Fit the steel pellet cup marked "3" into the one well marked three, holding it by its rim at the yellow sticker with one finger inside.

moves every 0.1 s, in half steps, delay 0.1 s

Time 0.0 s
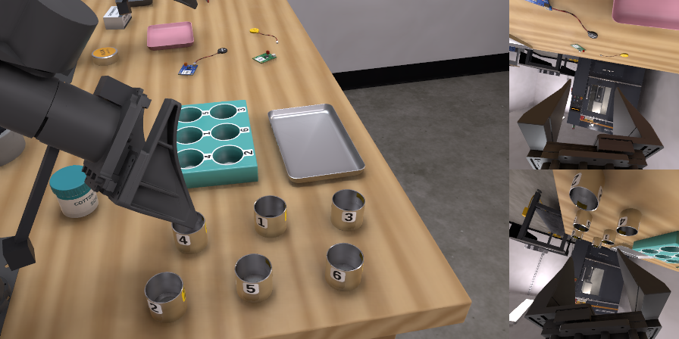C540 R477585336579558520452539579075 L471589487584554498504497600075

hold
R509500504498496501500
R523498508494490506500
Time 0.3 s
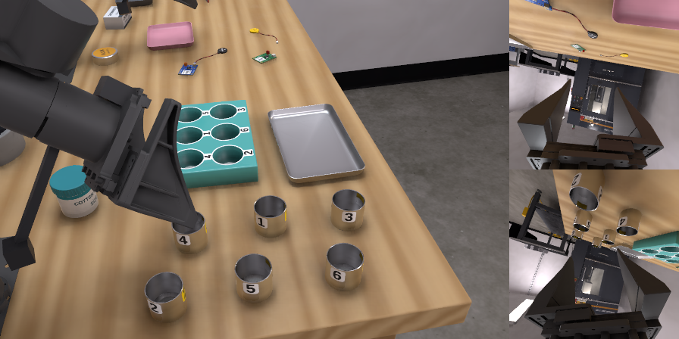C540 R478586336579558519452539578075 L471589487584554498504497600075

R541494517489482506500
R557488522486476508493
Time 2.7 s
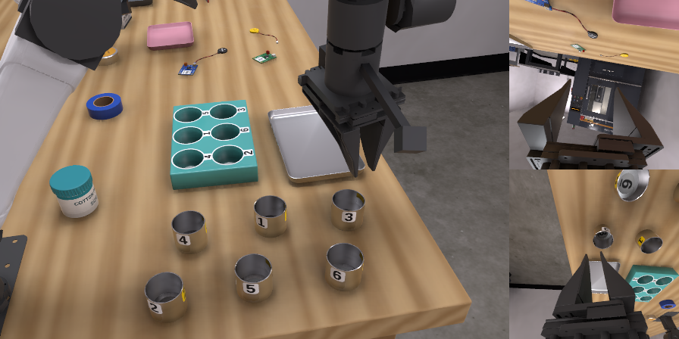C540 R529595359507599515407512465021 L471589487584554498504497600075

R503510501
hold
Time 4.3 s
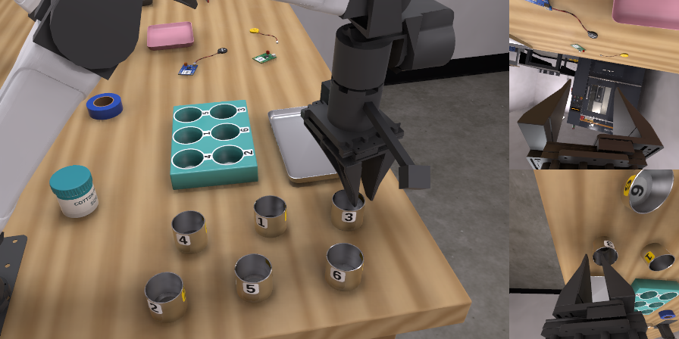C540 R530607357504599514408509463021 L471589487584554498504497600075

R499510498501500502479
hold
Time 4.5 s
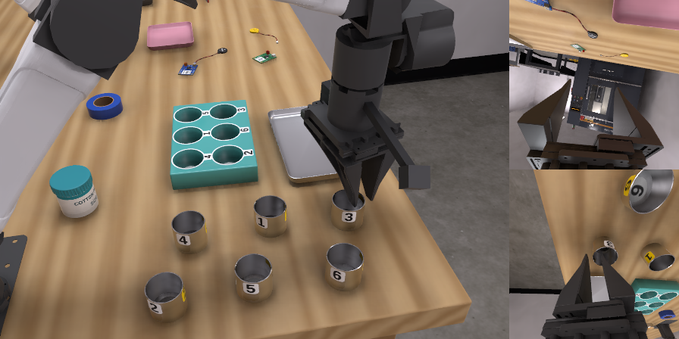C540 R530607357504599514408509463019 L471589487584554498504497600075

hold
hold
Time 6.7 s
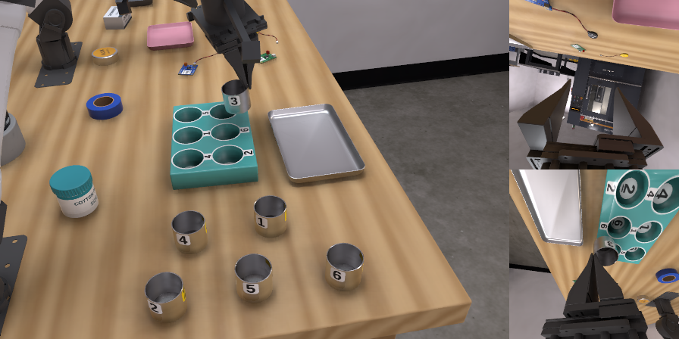C540 R492591409510595528409520464002 L471589487584554498504497600075

R487508532502500499500
R494504519
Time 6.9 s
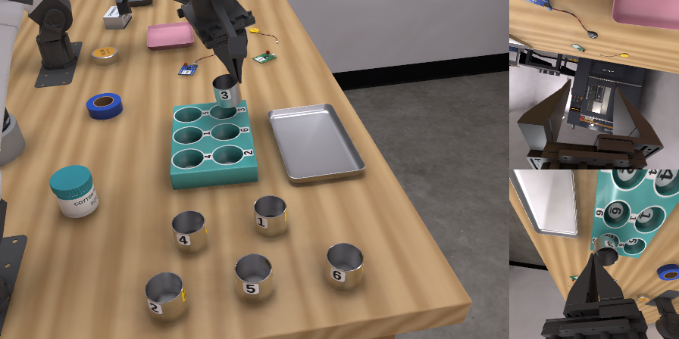C540 R489592413511595529409521464002 L471589487584554498504497600075

hold
hold
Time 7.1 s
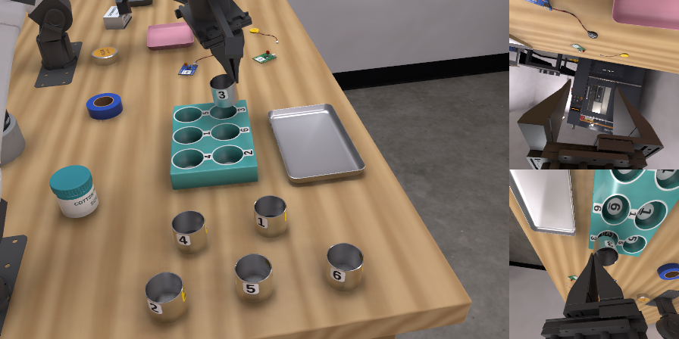C540 R487592415510595529409521464002 L471589487584554498504497600075

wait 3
R497498506505500497500
R489500506510498497500
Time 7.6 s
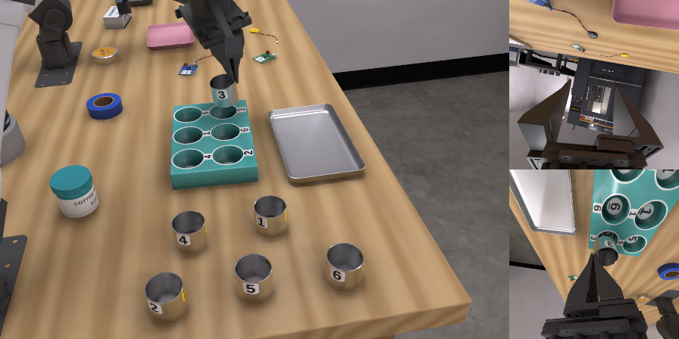C540 R487592415511595529409521464002 L471589487584554498505497600075

R488504504
R492502502505500497500
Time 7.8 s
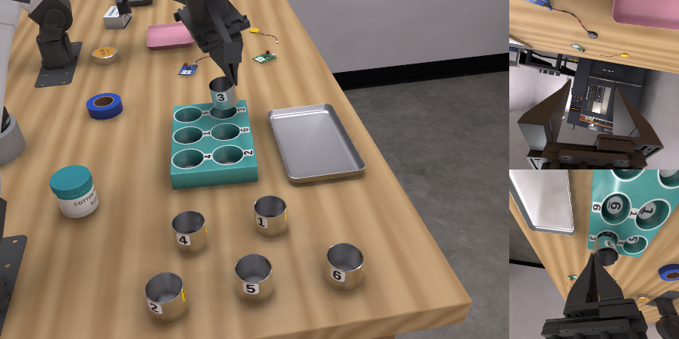C540 R486594415511594531409522464002 L471589487584554498504497600075

R498498505
R497498504
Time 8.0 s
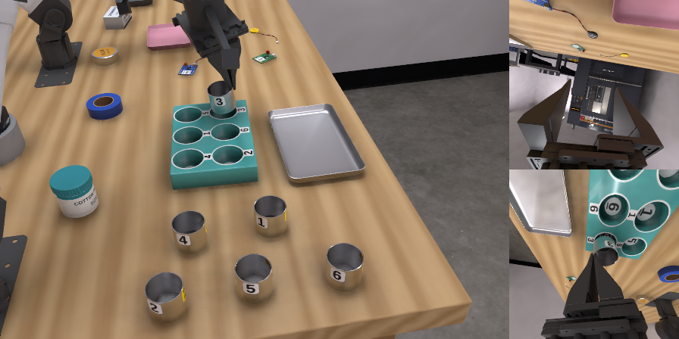C540 R486595415511594531409522464002 L471589487584554498505497600075

R496498502
R496500500
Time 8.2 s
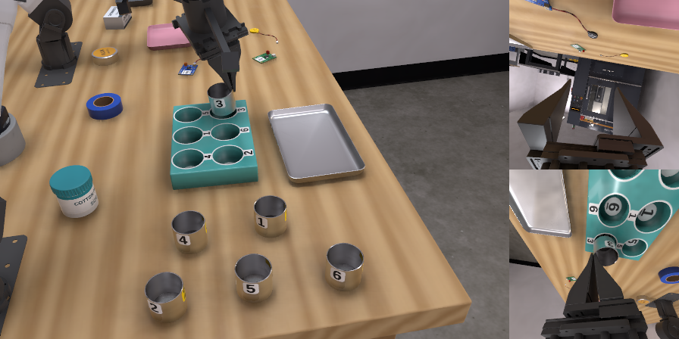C540 R486596415511594532409523464002 L471589487584554498504497600075

R497502499
R496502497502502499500
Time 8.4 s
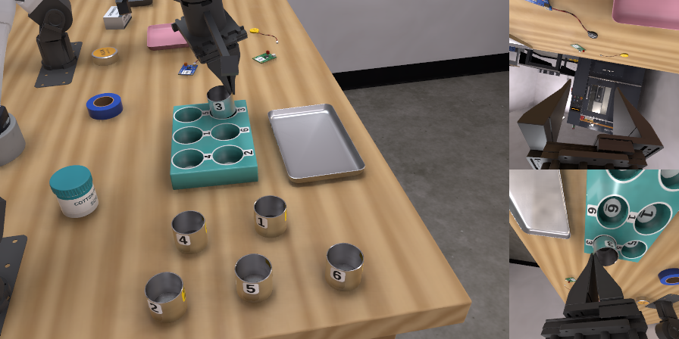C540 R486597415511594532410523464002 L471589487584554498504497600075

R499510498494502506500
R502518499488502511500
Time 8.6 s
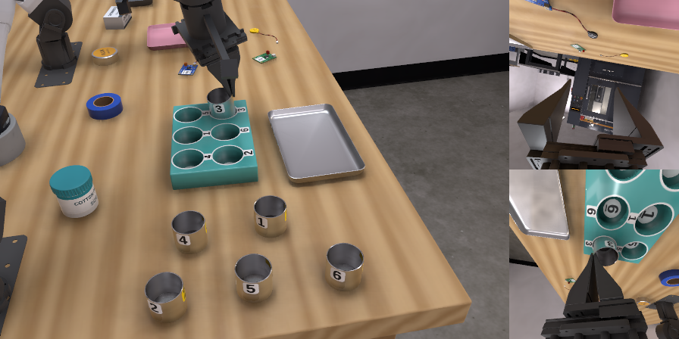C540 R486598415511594532409523465002 L471589487584554498504497600075

R504526503483502516500
R505530502482502514500
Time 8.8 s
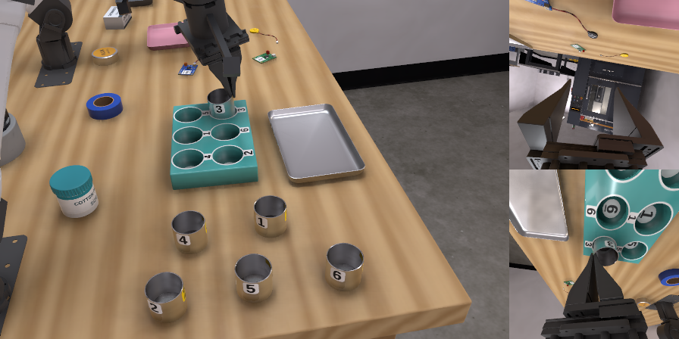C540 R486600415508596528408518464002 L471589487584554498505497600075

R507528501484502513500
R504526500488502511500
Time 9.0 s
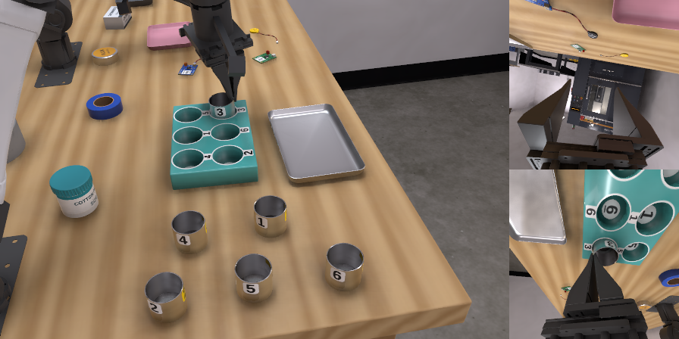C540 R486602415504597523408512463002 L471589487584554498504497600075

R504524498492502506500
R501522497495502503500
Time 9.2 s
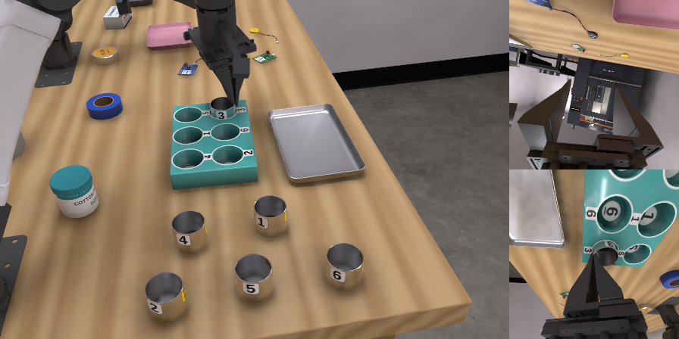C540 R487605416501598519407508463002 L471589487584554498504497600075

R501516497
R503512496
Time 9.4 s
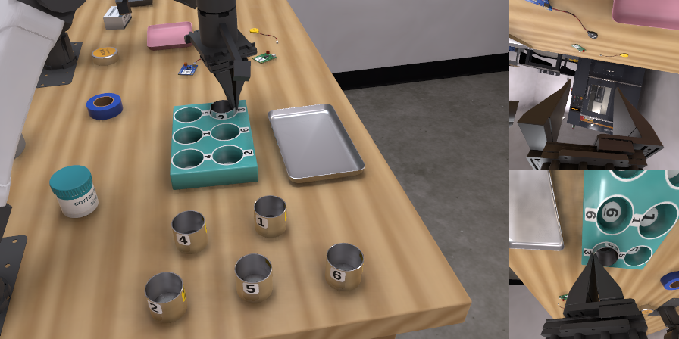C540 R487605415500598519407507463002 L471589487584554498504497600075

hold
hold
R501512497496502502516
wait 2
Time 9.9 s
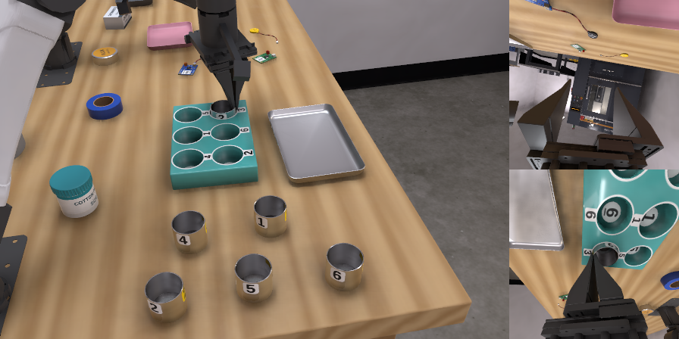C540 R487606416500598518407507463006 L471589487584554498504497600075

hold
R504496498500502500500
R504474500502502499500
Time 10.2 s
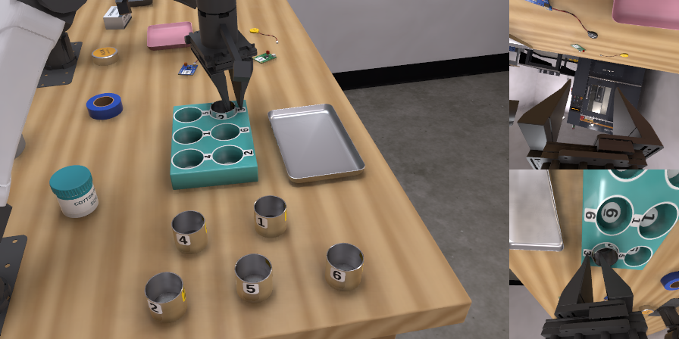C540 R487606415500598518407507463018 L471589487584554498504497600075

R503456501506502494500
R502448504515502485500
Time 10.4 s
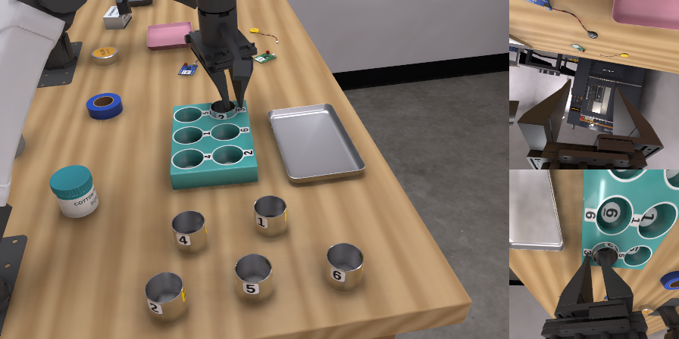C540 R487605415500598518407507463018 L471589487584554498504497600075

R500442500522502477500
R495440496528504472500
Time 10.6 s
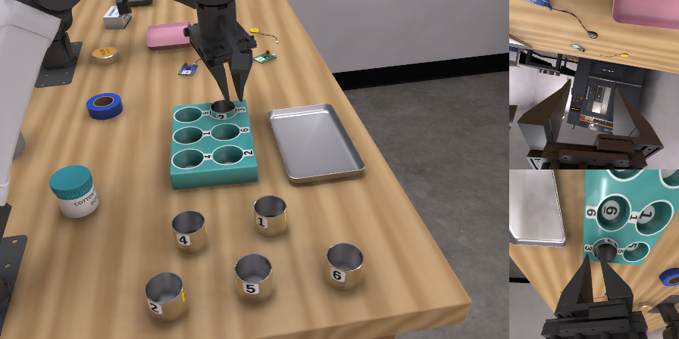C540 R487601416503598521407511464018 L471589487584554498505497600075

R490440494532504471500
R485446490532504471500
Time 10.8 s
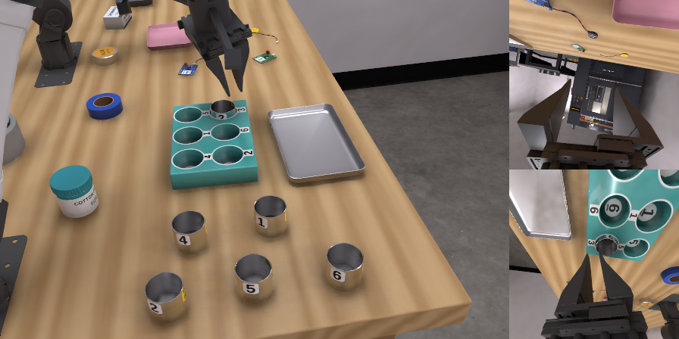C540 R487596415512595529409522466018 L471589487584554498504497600075

R482454483531504472500
R478460476531504472500
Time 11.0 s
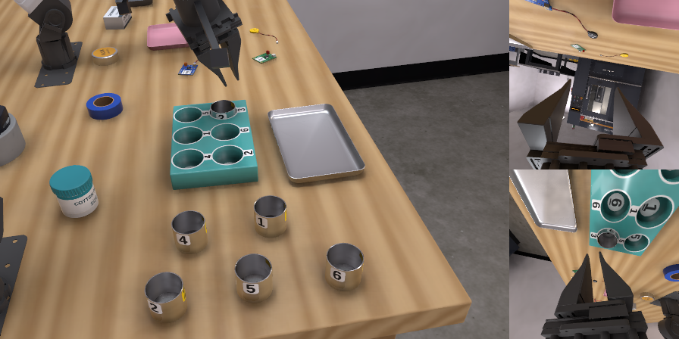C540 R486590414522589539411535471018 L471589487584554498504497600075

R474460468531504472500
R472462465531504472500
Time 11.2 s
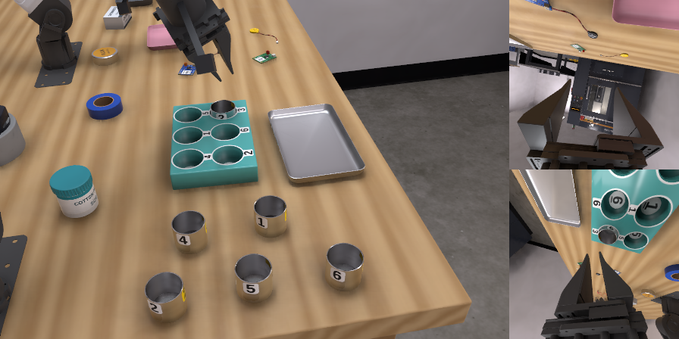C540 R483586412530583548414545475018 L471589487584554498505497600075

R472468465530504475500
R473476467525504480500
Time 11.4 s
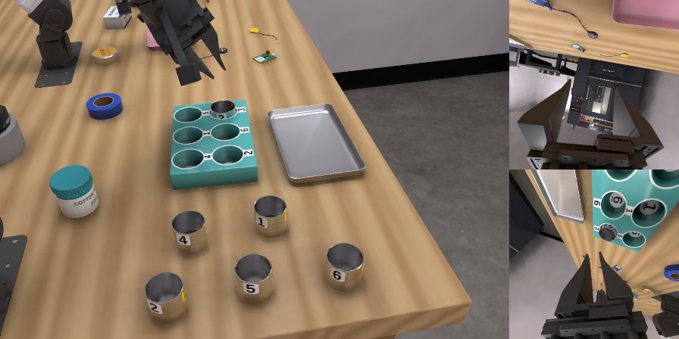C540 R481583409538574555419555481018 L471589487584554498504497600075

R481484476519502485500
R489492488
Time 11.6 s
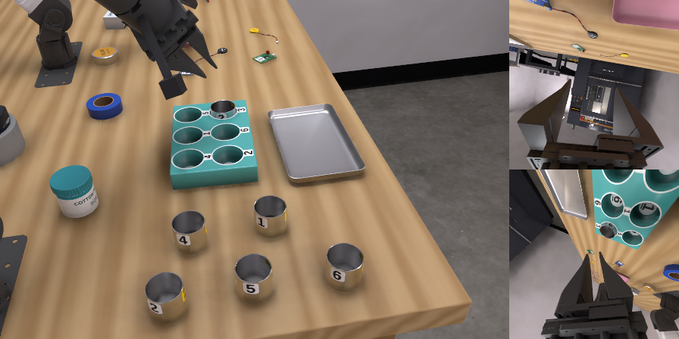C540 R478580405544567560423562487018 L471589487584554498504497600075

hold
hold
